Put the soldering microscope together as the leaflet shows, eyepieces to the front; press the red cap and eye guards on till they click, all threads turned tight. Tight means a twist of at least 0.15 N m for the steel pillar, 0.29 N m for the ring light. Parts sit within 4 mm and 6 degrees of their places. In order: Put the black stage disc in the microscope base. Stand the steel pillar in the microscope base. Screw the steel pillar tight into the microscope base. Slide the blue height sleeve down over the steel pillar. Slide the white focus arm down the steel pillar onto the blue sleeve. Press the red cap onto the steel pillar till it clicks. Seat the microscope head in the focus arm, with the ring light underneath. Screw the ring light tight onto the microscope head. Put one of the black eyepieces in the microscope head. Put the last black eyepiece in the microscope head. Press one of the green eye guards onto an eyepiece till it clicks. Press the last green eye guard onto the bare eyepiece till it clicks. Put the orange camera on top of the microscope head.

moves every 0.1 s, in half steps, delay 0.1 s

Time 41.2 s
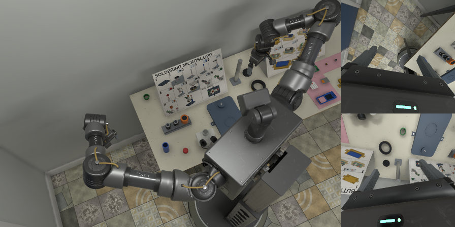C564 R596849484500600500429500429110e649749479 L403857378500600500571500570110e420767323

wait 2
R503500503
R509500507503500501500
R516500511e518504492
R520500515505502502500e523504488
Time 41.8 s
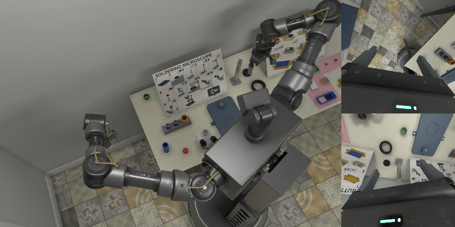C564 R597849484500600501429501430110e650749478 L403857378500600500571500570110e420767323

R526502519505502502500e529508485
R528506520508502503500e536516482
R534508522508502503500e540520481
R536510522508500503500
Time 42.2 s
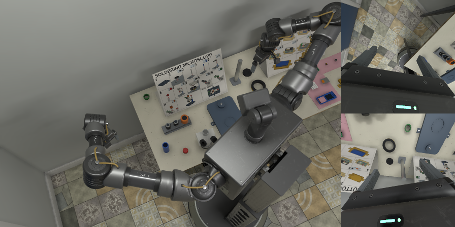C564 R602849488498600505428502430110e656751476 L403857378500600500571500570110e420767323

R536514522506498504500
R534520518506498504500
R531526517505496502500e537544486
R525530513505494502500e532550488
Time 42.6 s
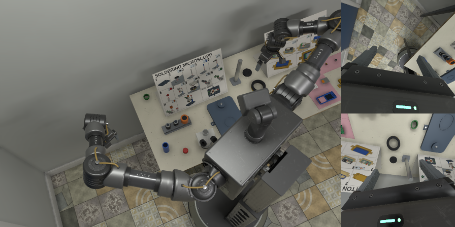C564 R609853492495599509429503430110e664757471 L404857378500600500571500570110e420767323

R517534510505490502500e531558491
R513538510505488502500e525560493
R506540508504486500500e517560499
R498540505503482501500e508560503
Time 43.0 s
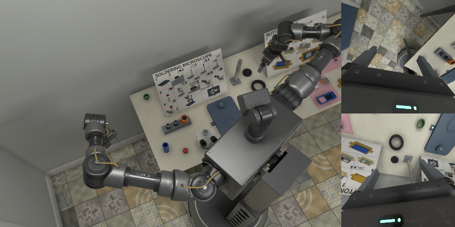C564 R612860495493599512434504425110e671768469 L403857378500600500571500570110e420767323

R489538505502480499500e504560509
R484536507504478498500e497554512
R479536507505478498500e488548518
R479532507505478498500e486542517
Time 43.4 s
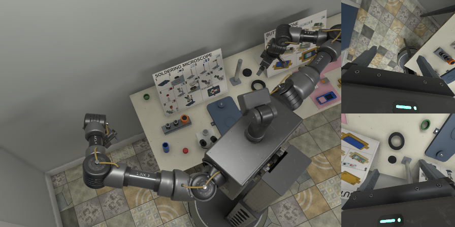C564 R610867496491599513445506417110e671780471 L404857378500600500571500570110e420767323

R476524510505478498500
R476520510505478496500
R477516508505478496500
R478514510505480496500e479522518
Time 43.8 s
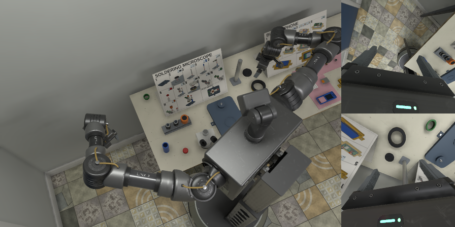C564 R605872498491599515459510409110e668787474 L403857378500600500571500570110e420767323

R481510511505482496500e481516517
R484506509505486496500e482506514 Le502498499
R487504506505488496500e486506513
R492500506504492498500e491500508
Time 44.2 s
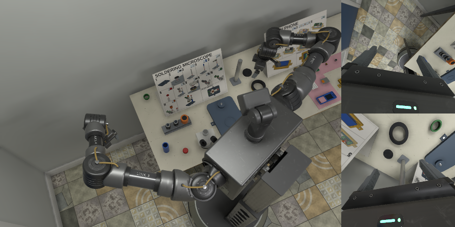C564 R602875499492598517470514406110e664791477 L403857378500600500571500570110e420767323

R495500502
R498500501500498500500
R500500500
hold
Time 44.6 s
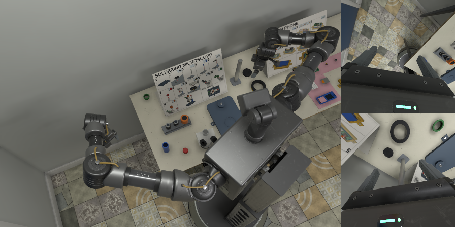C564 R601874500492598517473515405110e663791478 L403857378500600500571500570110e420767323

hold
R499500503500500500470
R500508520497500497500
R499518544492500497500
R500538570487502495500
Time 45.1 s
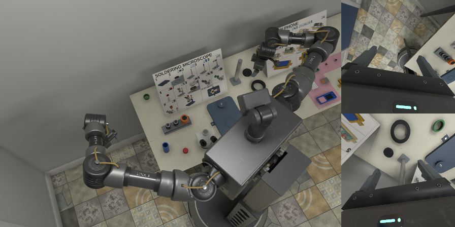C564 R601875501493598517473514405095e662791479 L403857378500600500571500570110e420767323

R498562586483502492500
R497590584483500492500
R498610571486500493500
R501616548491500495500
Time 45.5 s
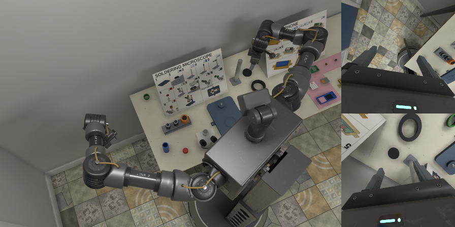C564 R600886516497600506473505404080e652798485 L403857378500600500571500570110e420767323

R501610528494500496500
R503584512
R502558504499500498500
R500530500
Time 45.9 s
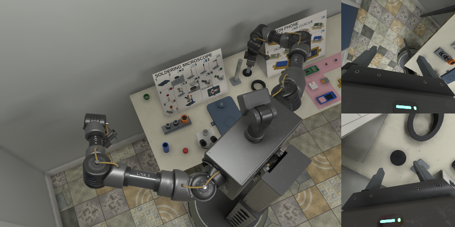C564 R600907523500600500473500404080e640809488 L403857378500600500571500570110e420767323

R499512498
hold
hold
hold
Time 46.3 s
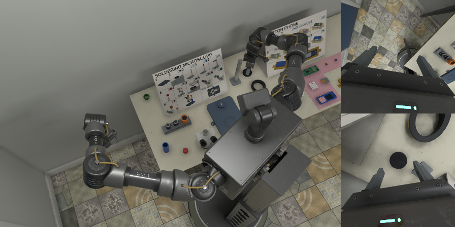C564 R600911523500600500473500404080e639812488 L403857378500600500571500570110e420767323

R500516500
R500534500
R499546498
R499546498
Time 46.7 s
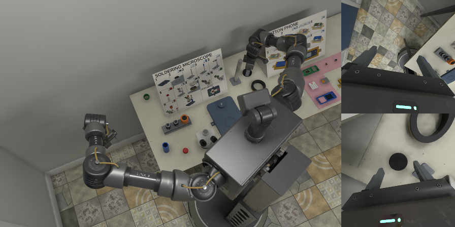C564 R600915523500600500473500404080e638813488 L403857378500600500571500570110e420767323

R499542498
R500534500
R500520500
hold
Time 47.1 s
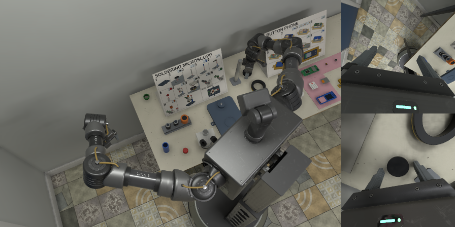C564 R600923523500600500473500404080e635818488 L403857378500600500571500570110e420767323

hold
R502498499501500502465
hold
R500500500500500500500
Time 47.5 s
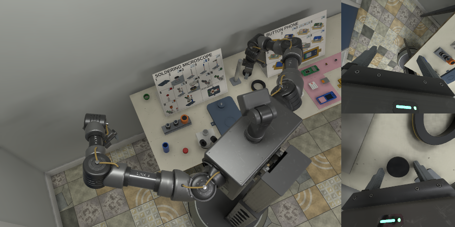C564 R600924523500600500473500404079e634819487 L403857378500600500571500570110e420767323

hold
hold
hold
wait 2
R501476497
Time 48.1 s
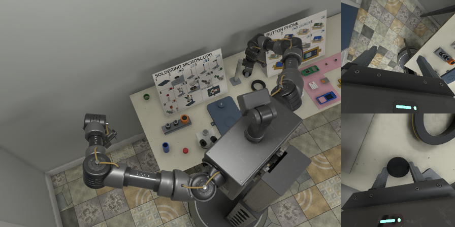C564 R600924523500600500473500404057e634819487 L403857378500600500571500570110e420767323

R502452490e527464501
R502434469
R501438438498498501500
R501450408
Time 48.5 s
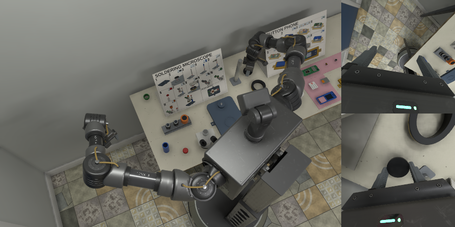C564 R600916521500600501473501404057e639813487 L403857378500600500571500570110e420767323

R503464383498498501500
R503472372500496500500
R503472372
R502472370498496501500
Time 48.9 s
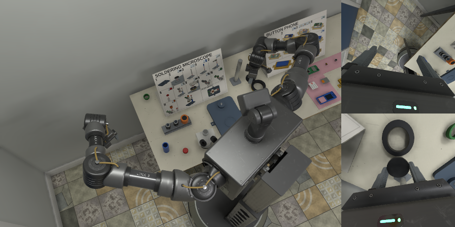C564 R601908500500600501475501403057e651807484 L403857378500600500571500570110e420767323

R502472368
R502474370497496499500
R498476370
R487482370497496499500
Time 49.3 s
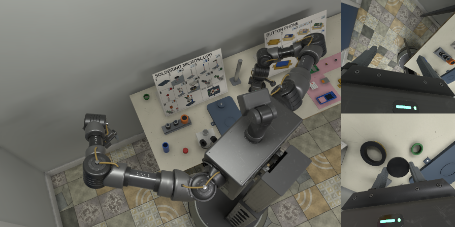C564 R602902475500600501477501403057e655805481 L403857378500600500571500570110e420767323

R478488379498496501500e442544521
R475494413500496500500e431540528
R476500449e437528525
R477504468499498498500e445524520
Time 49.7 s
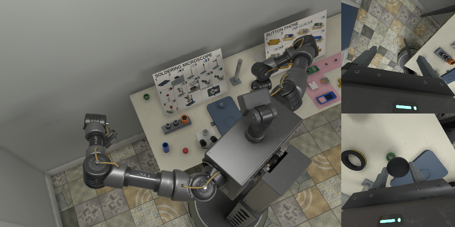C564 R598899452499600501480501402057e646812485 L403857378500600500571500570110e420767323

R480506474e446522517
R481506471500498500500e442520517
R478506470500498500500e434514520
R477506468e409490531
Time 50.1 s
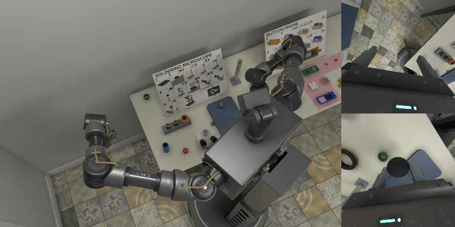C564 R594900446500600500481500402057e635817488 L404857378500600500571500570110e420767323

R458516468500496500500e364484533
R428530464500494500500e331508517
R404544465499492498500
R397550475499494498500
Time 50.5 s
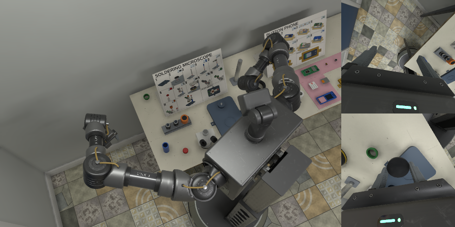C564 R586904439499600501483500401057e610816493 L404857378500600500571500570110e420767323

R412546488500494500500
R433534496
R463520501
hold
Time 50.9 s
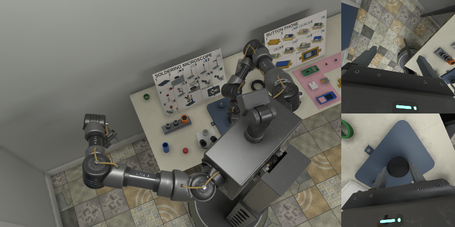C564 R568913436500600501487501401057e591823489 L403857378500600500571500570110e420767323

R498502501
R500500500
hold
hold
R500502500
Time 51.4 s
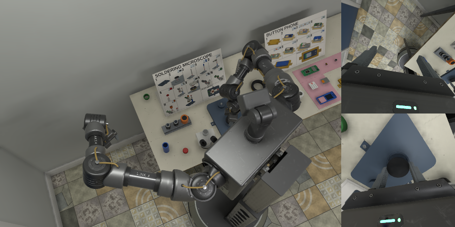C564 R566914436500600500487500401057e590824489 L403857378500600500571500570110e420767323

R500510500
R503520501
R503522501
R502518499
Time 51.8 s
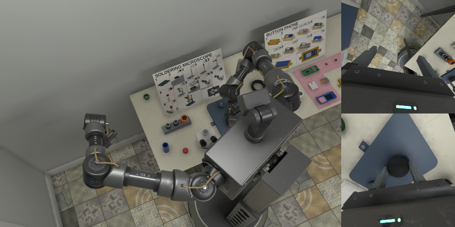C564 R566916436500600500487500401057e591825488 L403857378500600500571500570110e420767323

R499514498
R500510500
R500506500
R500502500
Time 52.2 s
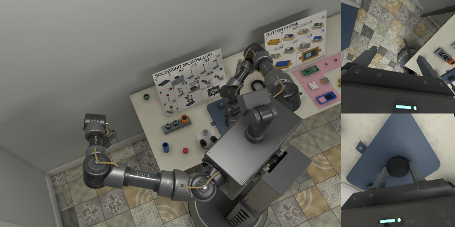C564 R566919436500600500487500401057e592827487 L403857378500600500571500570110e420767323

hold
hold
R500500500498500501513
hold
R500500500500500500500
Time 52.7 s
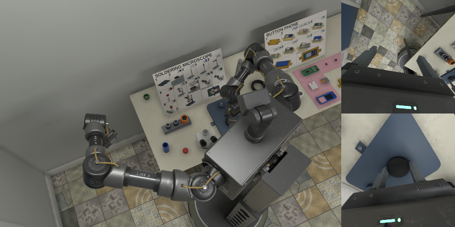C564 R566919436500600500487500401059e593828488 L403857378500600500571500570110e420767323

hold
hold
hold
R501478502500498500500 L519514503507512497460
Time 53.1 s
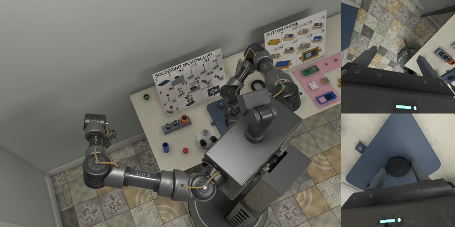C564 R566919436500600500487500401070e593828487 L403857378500600500571500570110e420767323

R502454505500496500480 L542530506515524494460
R504436520500484500500 L569550507526540489460
R508430538500470500500e517430530 L588564512536552487462
R512430567500448500500 L606576513545562487500
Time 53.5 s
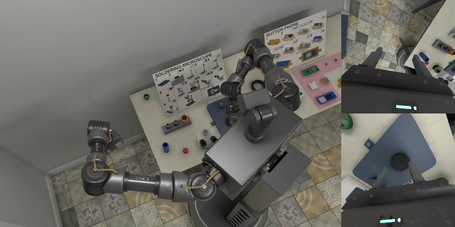C564 R567910439499600500495500400050e592822490 L413864379506599511583489554076e419771317

R518430590500430500500 L618580516551566491500
R522430606500418500500 L623582516555566496500
R524428614500412500500 L624582518559566500500
R523426617500410500500 L621582517563562505500e510592454
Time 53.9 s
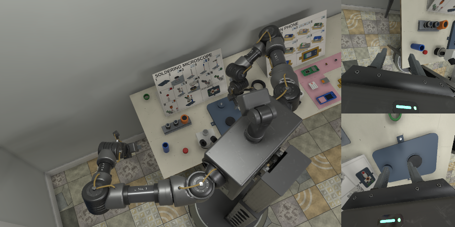C564 R570896457499600500542500409050e608806496 L436880383522590537596474506059e418785303

R523426617502410499500 L617580514565558509500e514592468
R523426617502408499500e574432490 L607574510562550512500
R522428615502408499500e556432489 L591562508554540514500
R523428617502408499500e543436488 L570548506542530512500
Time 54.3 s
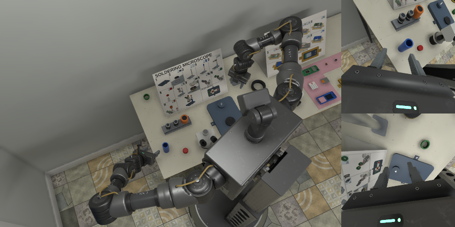C564 R574881480500600500587500450050e627791495 L458895386535571560591487461059e420803297

R523430612500412500500e532442488 L548532505530520509500
R520434600500422500500 L526518504517510504500
R517446584502434499500e510460493
R512462562502450499500e497468497
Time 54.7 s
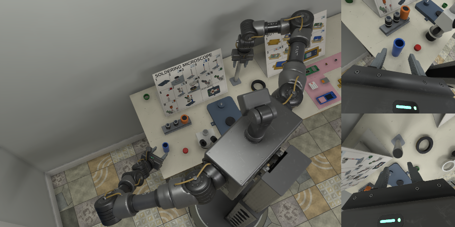C564 R579867501499600499600501504050e635779493 L466901387540562568586500449059e423814296

R506474543502466499500
R503486523502482499500
hold
R500500500500498500500
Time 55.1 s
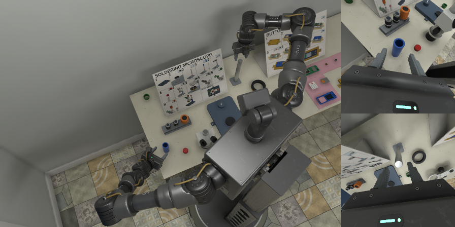C564 R580863509500600500597500525050e635775493 L466901387540562568586500449059e423814297

R502500499
R500500500
hold
hold
hold
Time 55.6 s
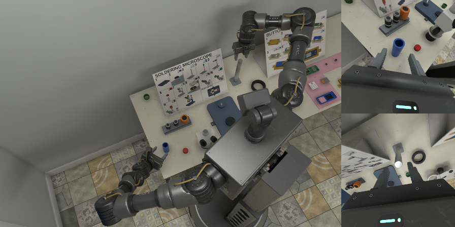C564 R580863509500600500597500526050e635775493 L466901387540562568586500449059e423814297

R502522499
R502544499
R504558498502502499500
R502560499 L500500500
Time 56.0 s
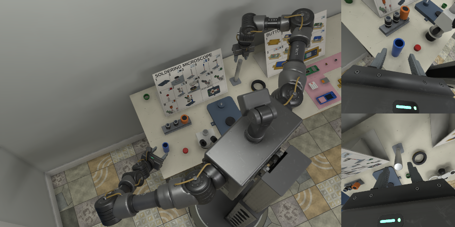C564 R580868509500600500597500526050e634777493 L466901387540562568586500449059e423814297

R502554499
R500546500
R499526498
hold
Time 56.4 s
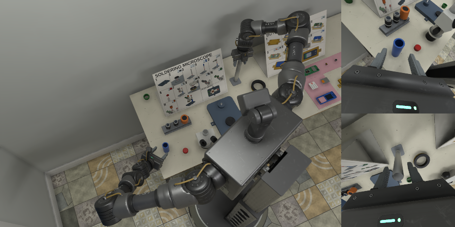C564 R580879509500600500597499525050e632781494 L466901387540562568586500449059e423814297

R500500500
R500500500500500500460
hold
hold
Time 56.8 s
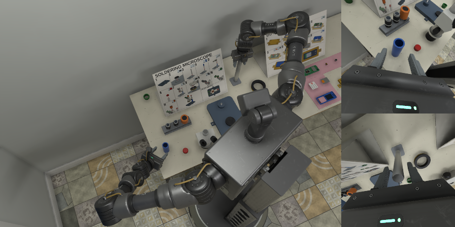C564 R580879509500600501597500525041e632782494 L466901387540562568586500449059e423814297

hold
hold
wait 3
R500478500
R500454500
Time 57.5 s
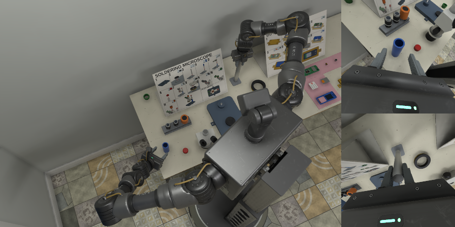C564 R580879509500600500597500525024e632782494 L466901387540562568586500449059e423814297

R499432498500498500500e508466494
R496422491500494500500
R487422475500482500500
R475432457500468500500
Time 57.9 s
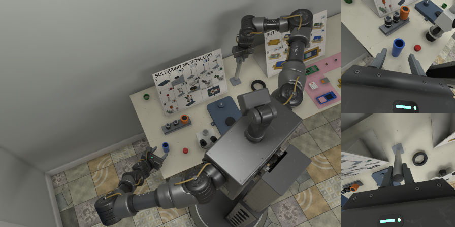C564 R580868508500600500596499526024e634777493 L466901387540562568586499449059e423814296

R462454434500450500500
R450470415500436500500e457462506
R442488403500426500500e439460509
R441500399500424500500e424472511
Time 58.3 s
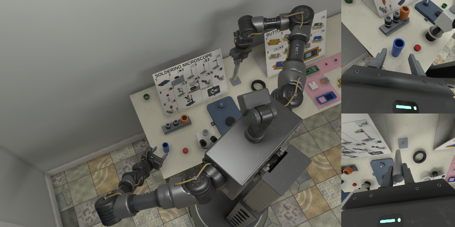C564 R573858497500600501584499554024e630771493 L466901387540562568586500449059e423814296

R443516400498426501500e415488511
R444524402498426501500
R451530412497434499500
R457530423499442498500
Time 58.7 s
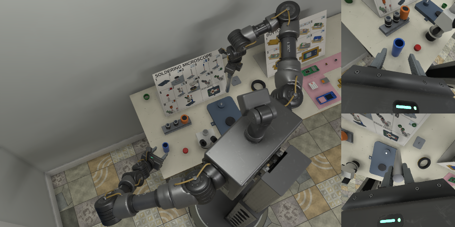C564 R562861477500600501546499589024e614767496 L466901387540562568586499449059e423814297

R466526443500456500500
R478518459500470500500
R489510479498484501500
hold
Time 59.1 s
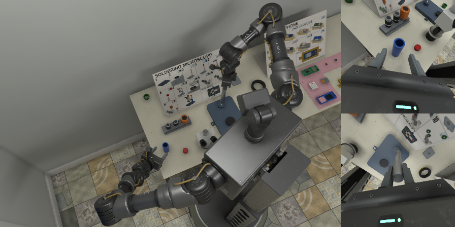C564 R555866465500600501515499599024e598770496 L466901387540562568586499449059e423814297

hold
hold
hold
hold
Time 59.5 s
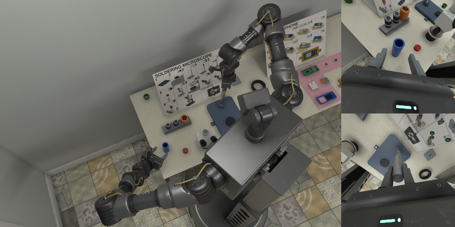C564 R555867464500600500512500599024e597771496 L466901387540562568586500449059e423814297

R500500500
R500504500
R502508499
R501508497
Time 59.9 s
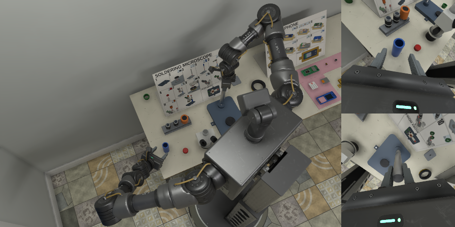C564 R554867464500600500512500599024e597771496 L466901387540562568586499449059e423814297

R499508498
R500508500
R500508500
R502508499
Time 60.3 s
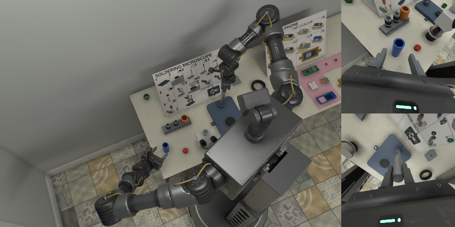C564 R554870464500600500512500599024e597773497 L466901387540562568586499449059e423814297

R500508500
R500508500
R500506500
R500498500
